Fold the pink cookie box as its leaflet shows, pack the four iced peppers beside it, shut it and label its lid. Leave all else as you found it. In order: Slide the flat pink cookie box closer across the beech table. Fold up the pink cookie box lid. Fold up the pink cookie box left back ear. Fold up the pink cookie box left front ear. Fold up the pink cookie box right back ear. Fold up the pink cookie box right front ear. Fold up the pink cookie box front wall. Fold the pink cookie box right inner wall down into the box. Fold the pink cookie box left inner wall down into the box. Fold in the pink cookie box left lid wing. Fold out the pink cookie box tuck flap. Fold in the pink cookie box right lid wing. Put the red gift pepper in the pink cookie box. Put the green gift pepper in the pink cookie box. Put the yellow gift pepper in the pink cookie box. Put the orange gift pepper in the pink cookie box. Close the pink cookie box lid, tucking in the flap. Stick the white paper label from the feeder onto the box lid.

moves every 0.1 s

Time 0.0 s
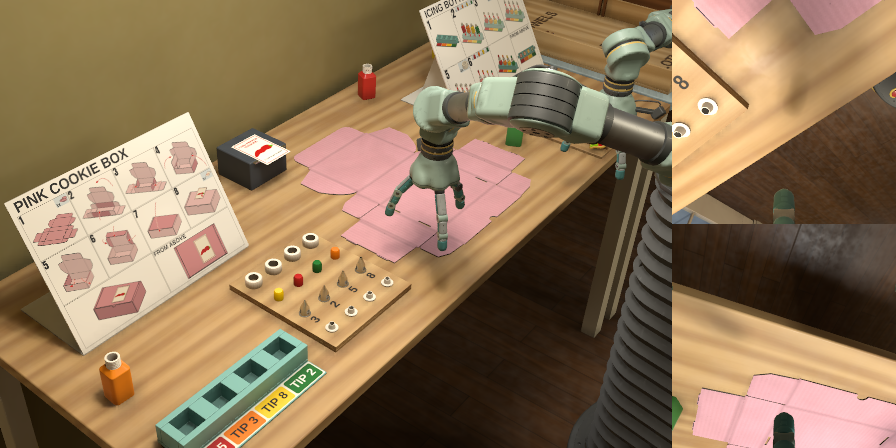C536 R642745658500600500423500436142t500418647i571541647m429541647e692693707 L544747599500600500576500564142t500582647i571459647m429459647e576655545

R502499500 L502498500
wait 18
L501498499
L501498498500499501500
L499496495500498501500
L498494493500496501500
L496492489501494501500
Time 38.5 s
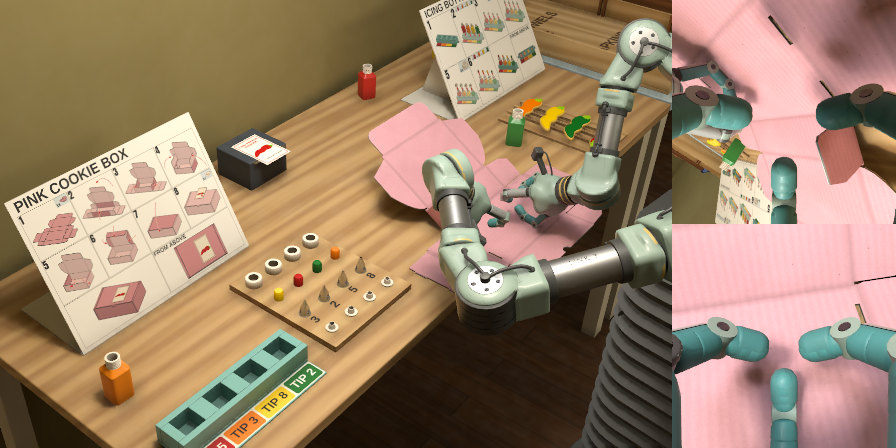C536 R595770648448558562585541533022t500481633i517509632m484509633e646677645 L569756606540578548438561451044t500530633i526485633m474485632e557721511

L514504461497508478500
L519514462498506484500
L525527464499503490500
L529538465
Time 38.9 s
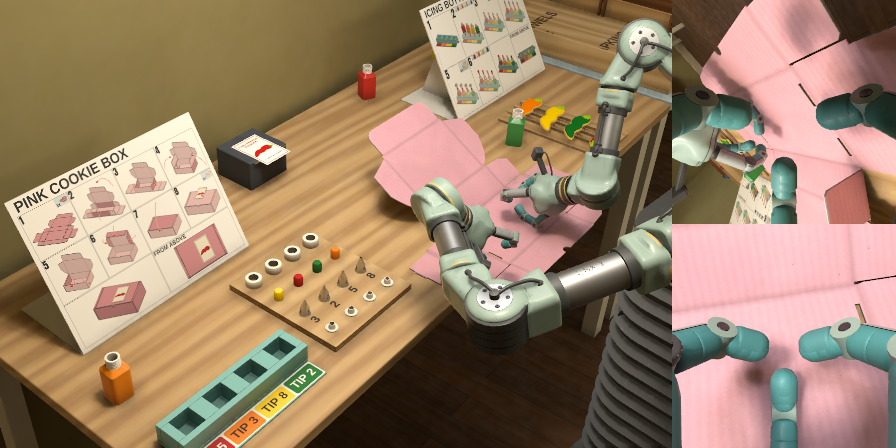C536 R595770648448558562585541533022t500481633i517509632m484509633e646677645 L575760595555571543446570454044t500530633i526485633m474485632e560722501

Rm483506505 L529541469
L523541478
L516539490
L514527504
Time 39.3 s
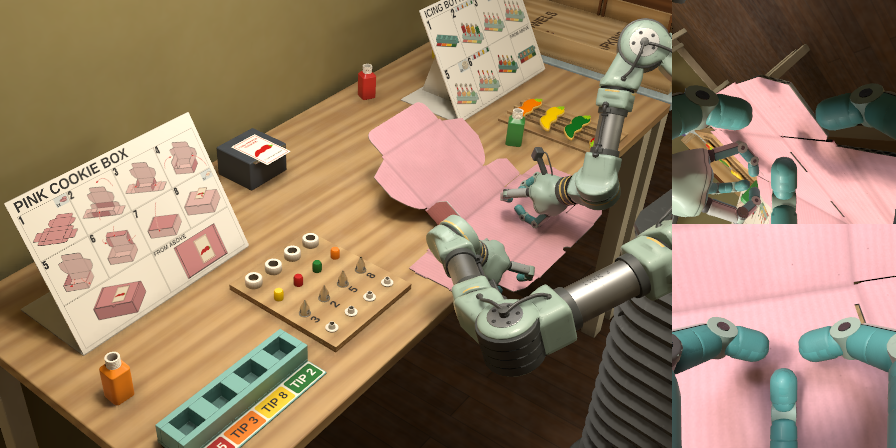C536 R595770648448558562585541533022t500481633i517509632m484509633e646677645 L583775587557570543447571454044t500530633i526485633m474485632e564724493

L516514515
L518500520499500501500
L518491521
L515480516498500502500
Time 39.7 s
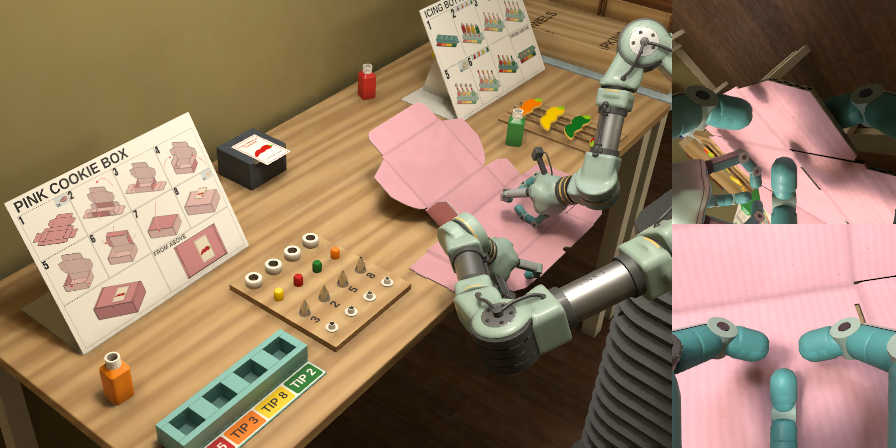C536 R595770648448558562585541533022t500481633i517509632m484509633e646677645 L589776593556571542447570453044t500530633i526485633m474485632e563728497

L512472512498500503500
L512468512498500504500
L515469515497500504500
L519474521497500505500
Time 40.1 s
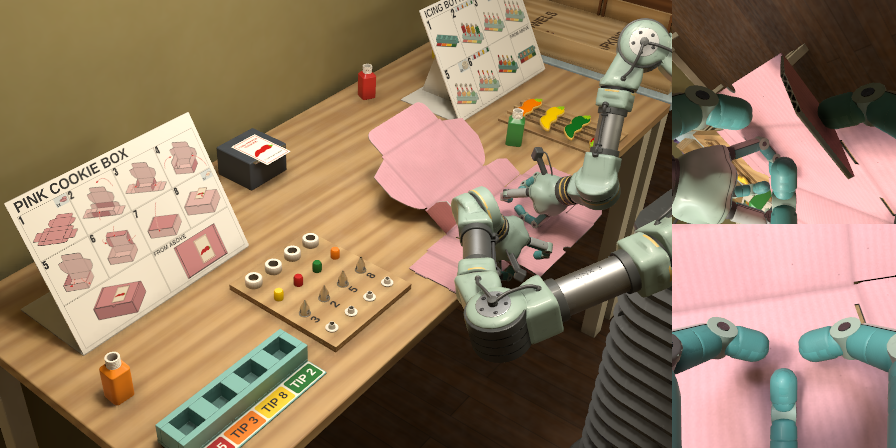C536 R595770648448558562585541533022t500481633i517509632m484509633e646677645 L592767597553575540444567451045t500531633i526485633m474485632e561727502

L522481524496500506500
L524490527494500507500t500498499
L524498527493500509500
Rm484507504 L524507527493500510500
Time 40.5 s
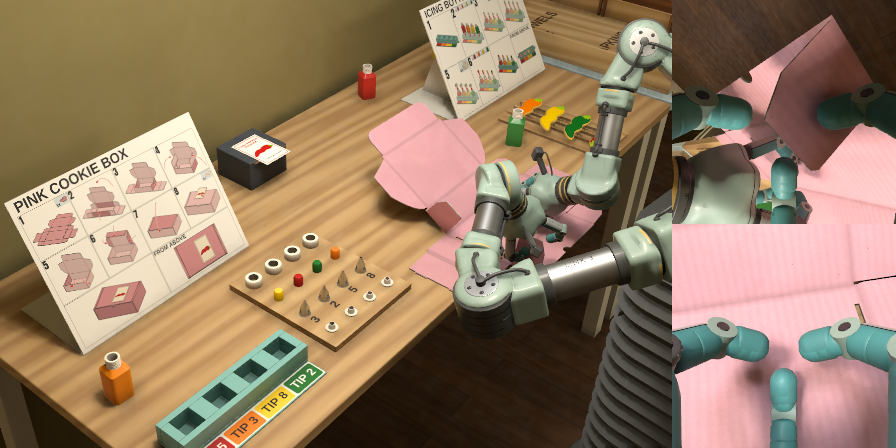C536 R595770648448558562585541533022t500481633i517509632m484509633e646677645 L600764606546581535438558447044t500530633i526485633m474485632e558727515

L522514525492500511500t500498499
L518520519493500510500
L513521513494500509500
L508516507496500506500
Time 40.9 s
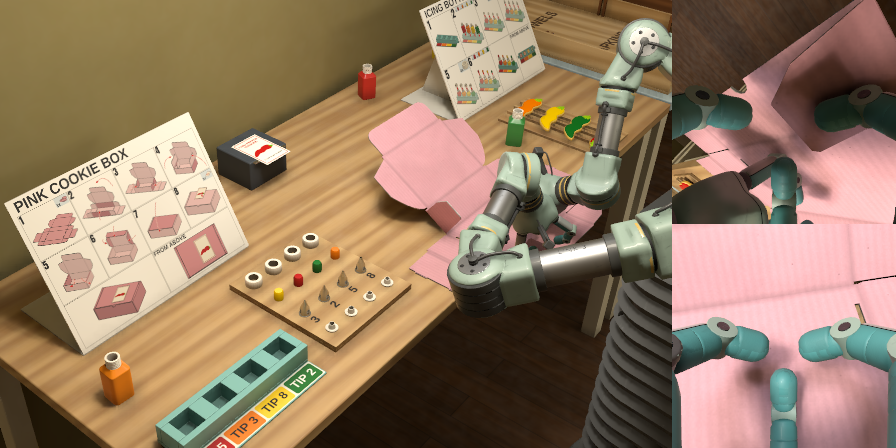C536 R595770648448558562585541533022t500481633i517509632m484509633e646677645 L605770612537588528432547443043t500529632i526485633m474485632e557729530

L504506502498500502500
L498490498502500497500t500501501
L494476493505500493500
L489467487507500491500
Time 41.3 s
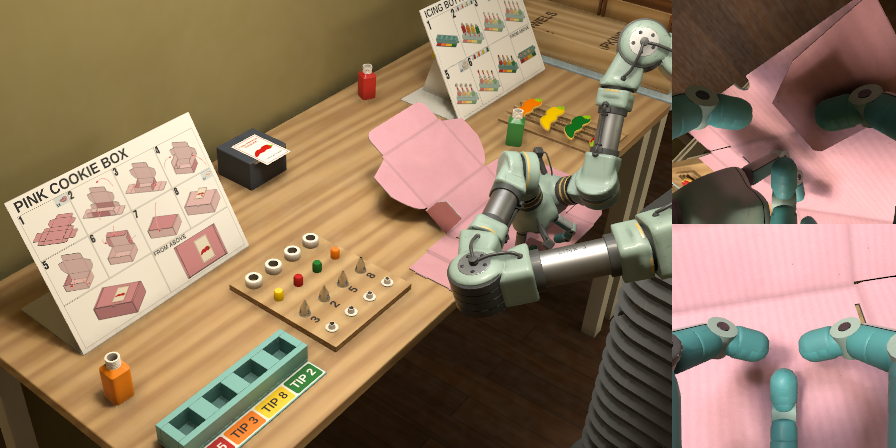C536 R595770648448558562585541533022t500481633i517509632m484509633e646677645 L604769611539587529433549443043t500529632i526485633m474485632e557729529

L486463483508500490500
Rm484507505 L486459483507500491500
L489458486506500492500
L493468492
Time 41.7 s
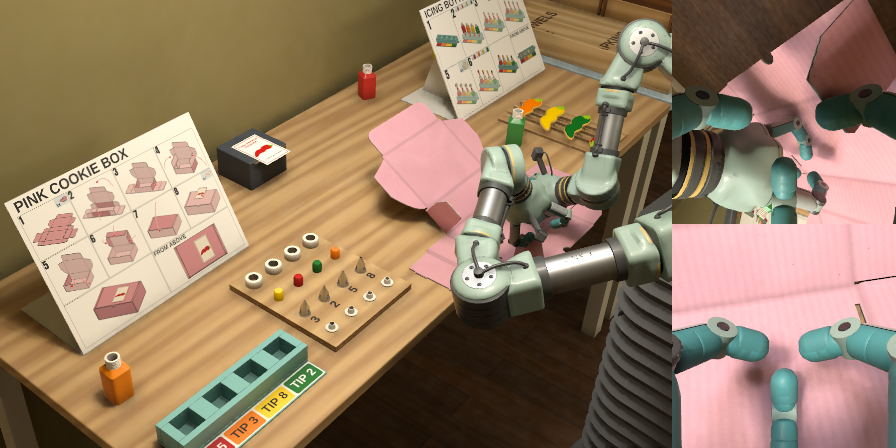C536 R595770648448558562585541533022t500481633i517509632m484509633e646677645 L600754606548580537440561448044t500530633i526485633m474485632e557725518

L497482496
hold
L501498500
hold
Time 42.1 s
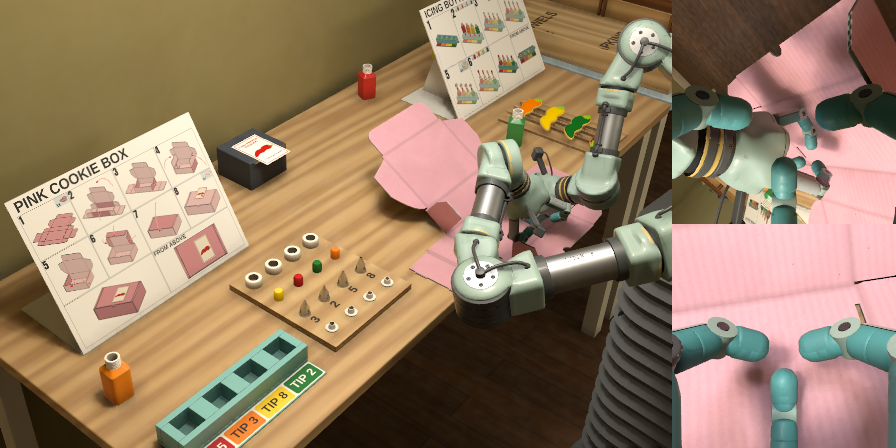C536 R595770648448558562585541533022t500481633i517509632m484509633e646677645 L599751605549579537440562449044t500530633i526485633m474485632e557723517

hold
hold
hold
L501500500
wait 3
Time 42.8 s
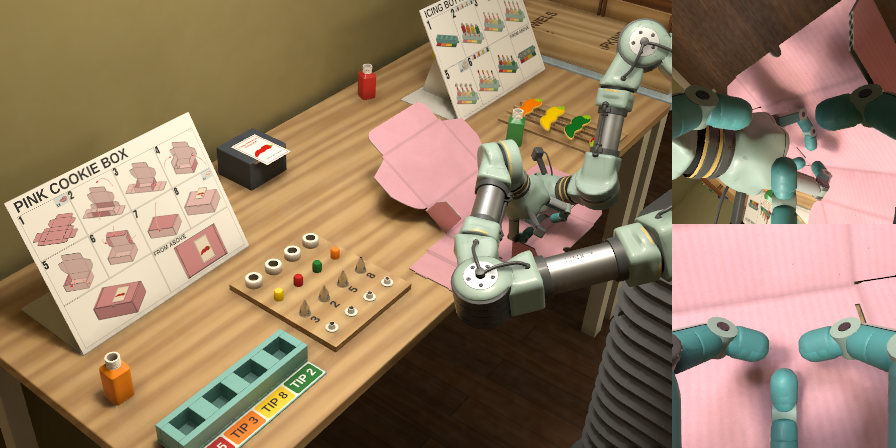C536 R595770648448558562585541533022t500481633i517509632m484509633e646677645 L599752605549579537440562449044t500530633i526485633m474485632e557723517

R503495499 L499494502t500503501i503498502m497498502
R504486501 L496489505499500501500t500506506i506496507m493496507
R504482502m485506504 L493491512495498506500t500506505i506496506
R504482502 L492497517490497511500t500504504
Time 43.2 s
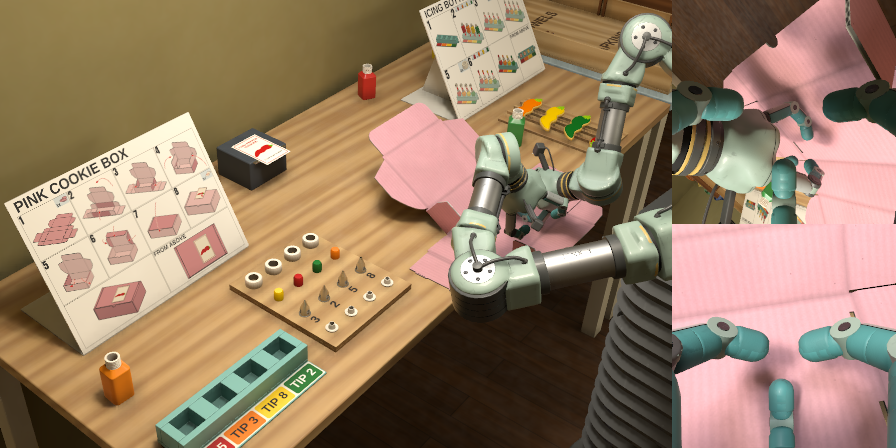C536 R596767649447558562585541534032t500481633i517509632m470515637e647674645 L597750607546581535439558446057t500535638i532482639m468481639e556722519

R504484503m504498498 L491504521487495515500
R504486504t500492500i507504500m505500496 L490506523485494517500
R506486507497499500500t500489500i510506500m504501496 L489509523485494517500
R508484512493498500500m501501497 L488510524485494517500
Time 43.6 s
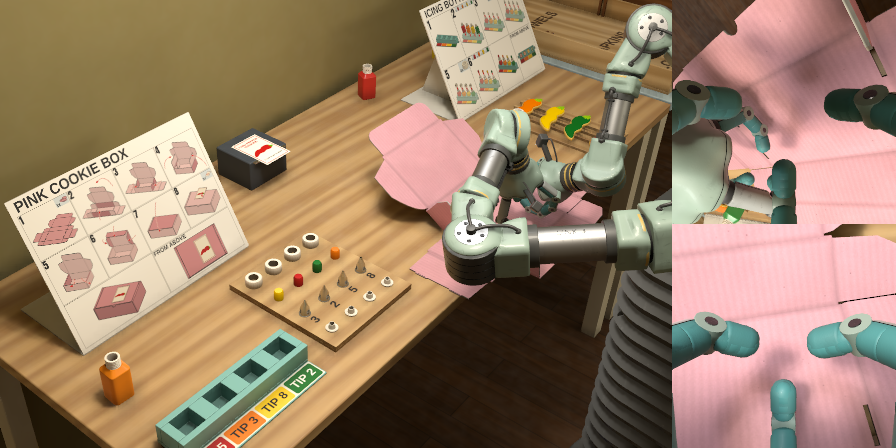C536 R597762650447558561585541534040t500473633i523513632m474515633e649670646 L593753614529593523434537434058t500536638i532481639m467481639e554716534

R511482520487496501500i505503500 L488513524485494517500t500501501
R515481527483495501500 L488516525485494518500
R517480532481494501500 L488518525485494518500
R517482533479493501500t500501500i498499500m502499500 L487518524486495517500
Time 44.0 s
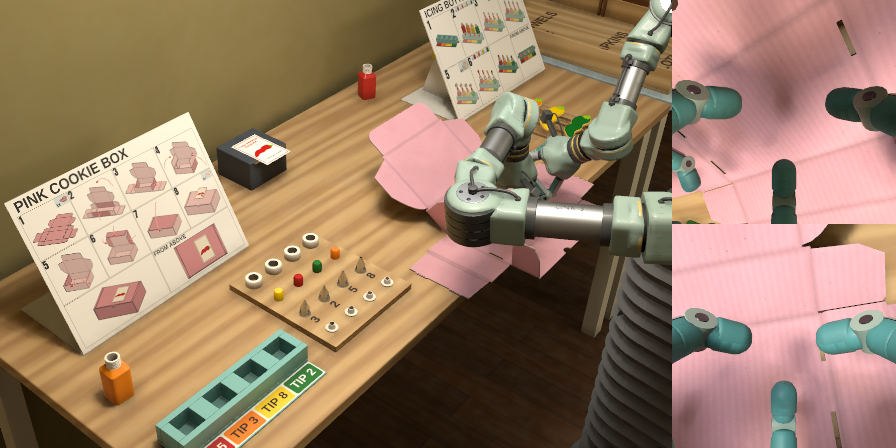C536 R600757657444567549583547530044t500470633i526515632m474515632e665665663 L588758621512599509434515426059t500537639i532481639m467481639e556709551

R515489535479492501500t500502500e579517563 L488519519490496512500
R513498538478492501500e579534559 L489521514494498508500
R511507541478493501500t500503499e573542550 L490523509
R510510543478493501500t500503499i498499499m502499499e563538537 L491524507
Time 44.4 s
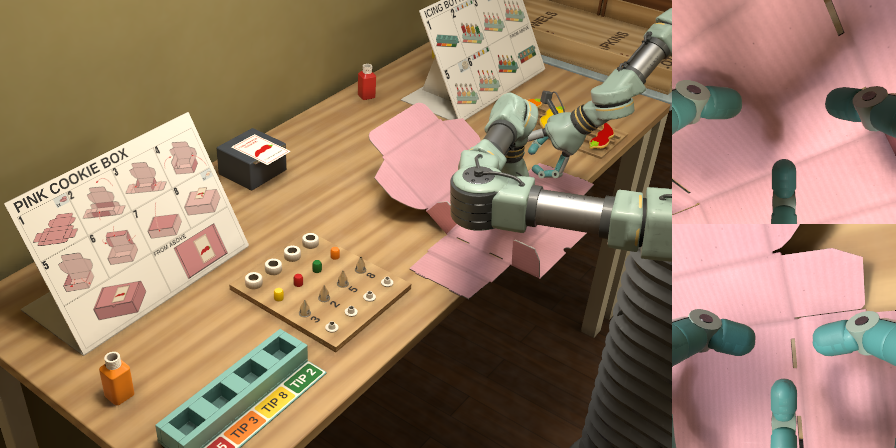C536 R605757671441577523580555524039t500473632i524514632m476514632e690672683 L583766627500600500436500424059t500537639i532481639m467481639e559708561

R509511541480493501500t500502499i499499499m501499499e547529524 L492522506
R507510538481494501500t500498500i501501500m499501500e535524516 L493521505
R502512533482494502500t500496501i503502501m497502501e521527511 L495519503
R493516530483495502500e509538509 L496517501
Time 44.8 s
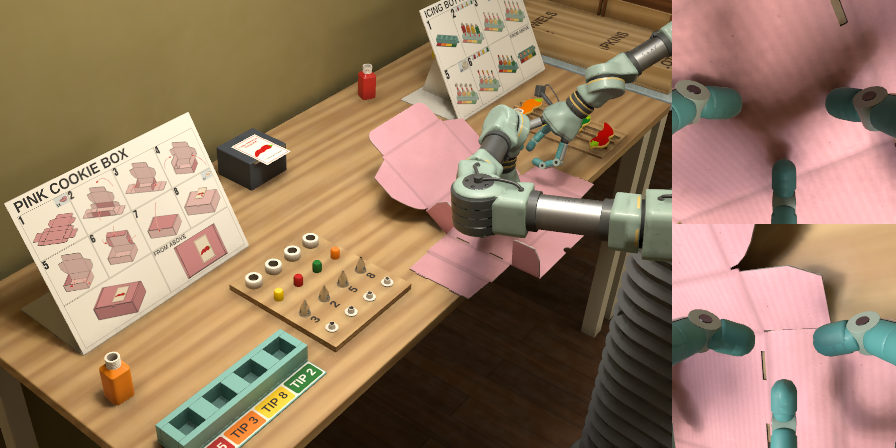C536 R607761683440580501579559517042t500471632i525514632m475514632e704681690 L581773629500600500435500424059t500537639i532481639m467481639e560712562

R486521528483494502500e499550507 L497515500
R482525527482494501500e490561504 L498514500
R484523522484494501500 L498512500
R490515513489496502500 L499511499t500501500
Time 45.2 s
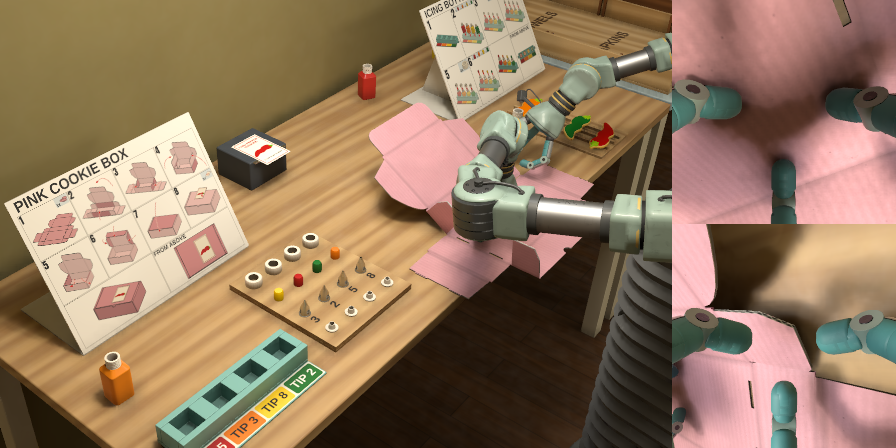C536 R601769692439578483577563510044t500470633i526515633m474515633e703698692 L580776629499600500436500423059t500537638i533481638m468481639e560715562

hold
R498501501498499501500 Lt500501501
hold
Lt500501502i500499502
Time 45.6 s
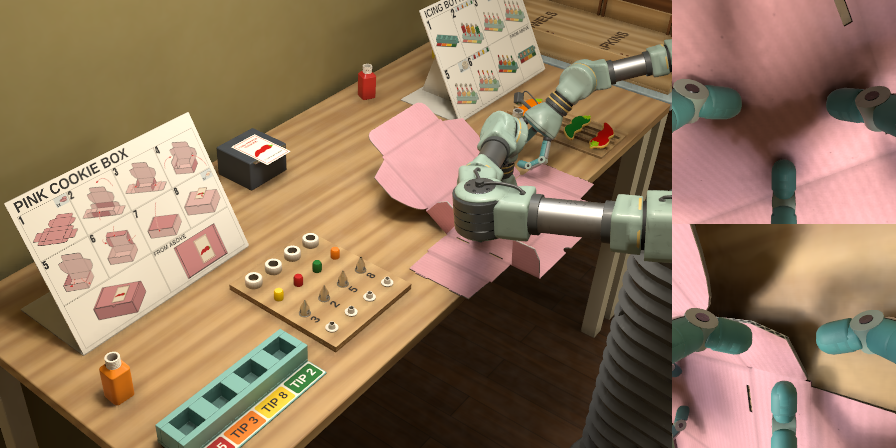C536 R601770692439576480576564509044t500470633i526515633m474515633e702703691 L580776629499600500436500423059t500537638i533482638m468481638e560715562

hold
Li499499502
Lt500501503m499500502
R499500499
R498500499 Li499499503
hold
L499511499
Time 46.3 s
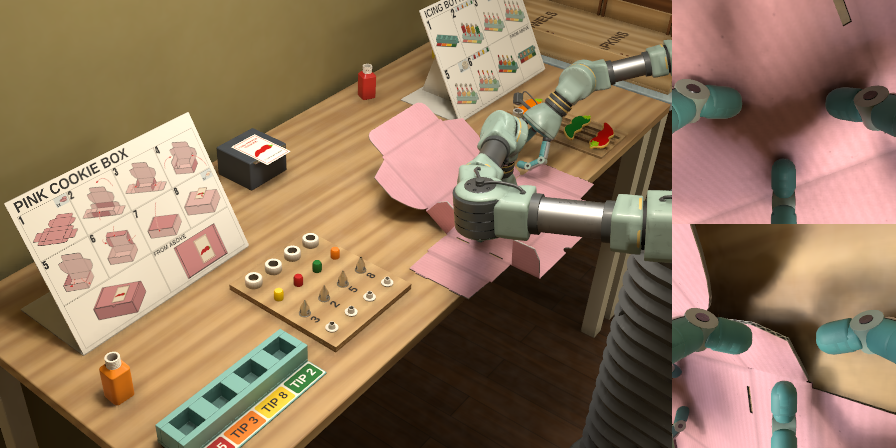C536 R600770692439576479576564509044t500470633i526515633m474515633e702703691 L580776629499600500436499423059t500537639i533482639m468481639e560715562

Li499498502
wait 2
R494502494494499500500
R488504489487497500500 Lt500501501
R482503484481496501500
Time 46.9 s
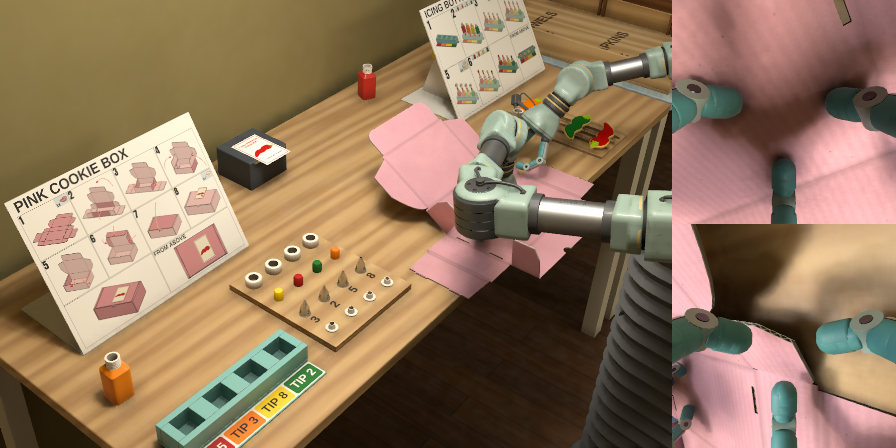C536 R599771691439575475576564506044t500470633i526515633m474515633e700706691 L580776629500600500436499423058t500537639i533482639m468481639e560715562

R480499482479496500500
R484490478485500495500 Li499497502m498500502
R489483475493505489500
R494476472500508483500
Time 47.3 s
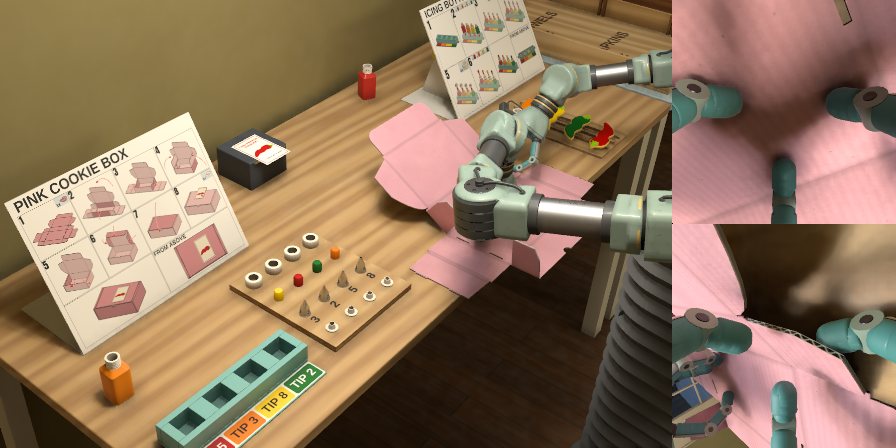C536 R593769684442572461579561495045t500470633i526515633m474515633e693709688 L580776629500600500436500424058t500537639i533482639m468482639e560715562

R495475471504510481500
R491478470506510480500 Lt500500501
R485483471508510480500i498499499 Li499496501m498499501
R478491472508509480500 Lm497499501
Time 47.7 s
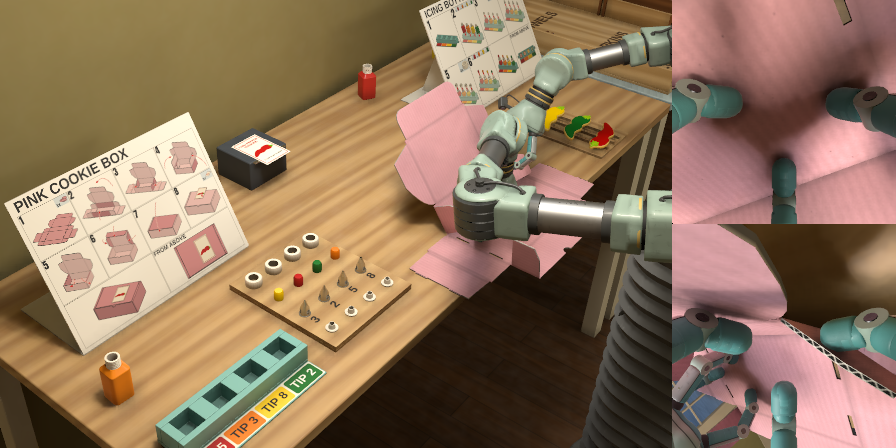C536 R591762675456585471590543488046t500470633i529517633m474515633e684693685 L580776629500600500435500424058t500537639i533482639m468482639e560715562

R472498475508508481500i496498499
R469507478507507483500 Lt500500501
R470515481507506485500i495497498
R474523482508505486500i494496498
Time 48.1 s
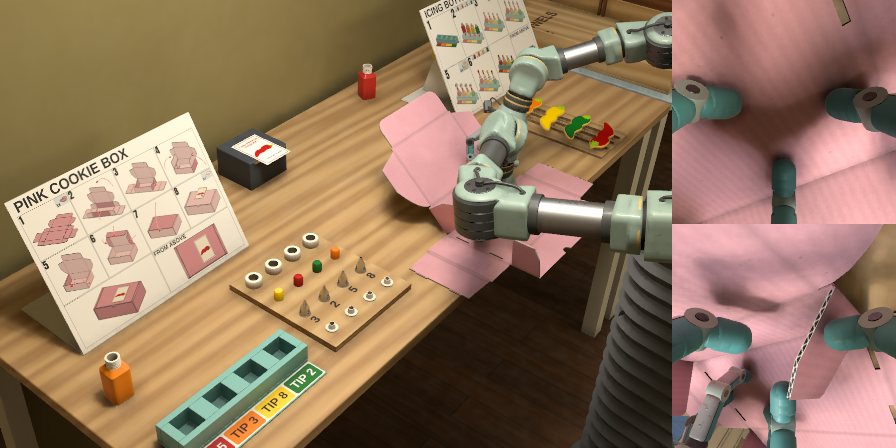C536 R583763668472594482595525483047t500470633i529518633m474515633e667688673 L580776629500600500435500424059t500537639i533481639m468481639e560715562

R478528484508503488500i494495498
R486521490506502492500
R495510496503501497500 Li499497502
R507490505498499504500 Lt500501501m497500502
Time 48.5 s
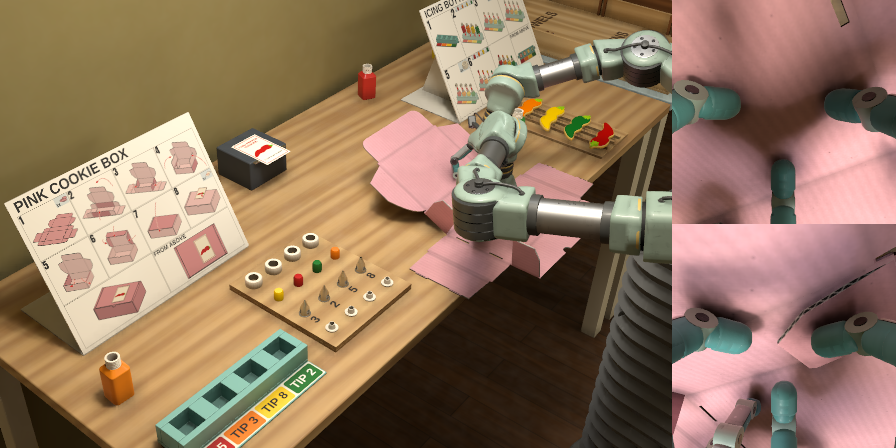C536 R577771664482598489597516482042t500470633i524513631m474515633e655692662 L580776629500600500435500424059t500536638i533481639m468481639e560715562

R518475511493497510500
R530467516491495515500i501501501
R539468517491494516500i502501501
R546470515492494515500i503502501e569484544
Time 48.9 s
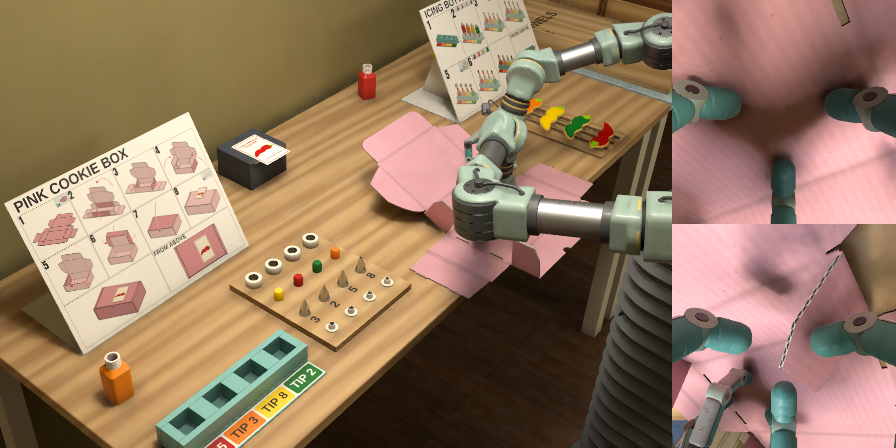C536 R585762668470593481595527484042t500470633i524513632m474515633e670686675 L580776629500600500435500424059t500537638i533481639m468481639e560715562

R550472511493495512500e568488537
R554480502489494508500e565497531 Li499497503
R558491495484493504500 Lt500500501
R560500490480491501500
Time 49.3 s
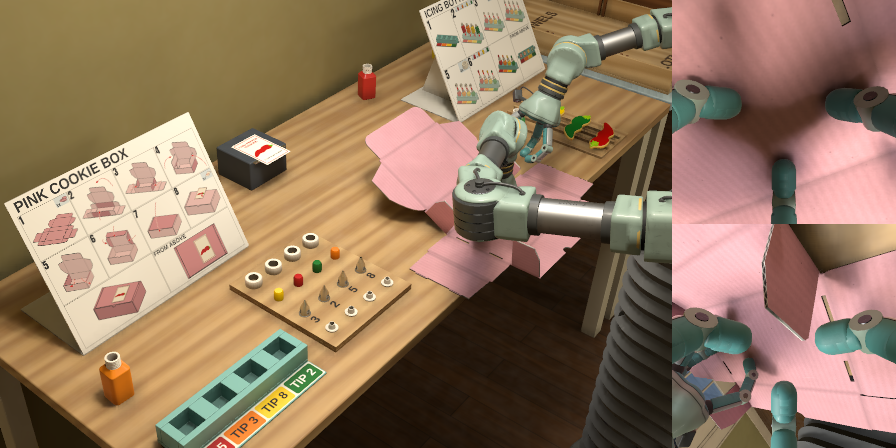C536 R600755670461588471592536486044t500470633i526514632m474515633e692684687 L580776629500600500435500424059t500537638i533481639m468481639e560715562

R561503488478490500500
R562504487477490500500
R561506486478491500500 Lm497500502
R555516483484493500500
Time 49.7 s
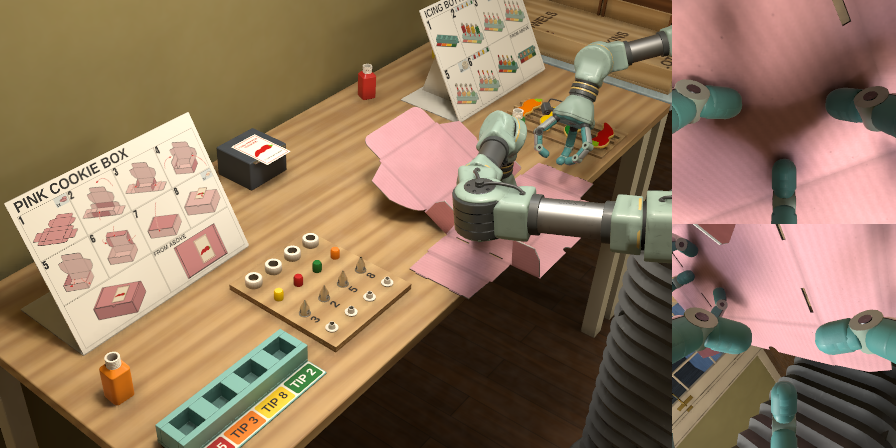C536 R623756665466575444593533488044t500470633i526515632m474515633e711693693 L580776629500600500435500424059t500537638i532481639m468481639e560715562

R547528479491496500500 Lt500499500
R540538477 Li500496502m497499502
R535542477
R525542482e514519500
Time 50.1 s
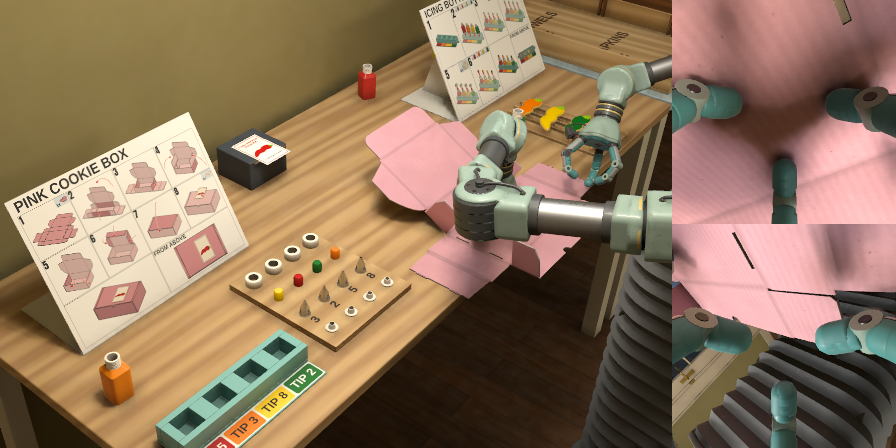C536 R638767658468571437594533488044t500470633i526515632m474515633e723701694 L580776629500600501435501424058t500537638i533482639m468482639e560715562

R512539487 Lm496498503
R498528486
R488514482
R483501479
